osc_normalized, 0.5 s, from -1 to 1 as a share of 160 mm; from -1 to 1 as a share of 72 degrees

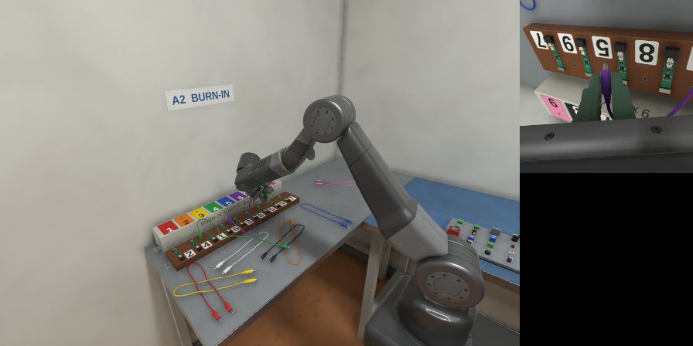R 698 2 911, 23 -45 -86, 4 89 -45, 10. Base. Camera 4 563 1406, 72 -57 -39, -64 -76 -7

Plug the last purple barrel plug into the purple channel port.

[0.805, 0.202, 0.164, 0.186, -0.389, -0.204, 1.00, 0.000, 0.000, 0.000]
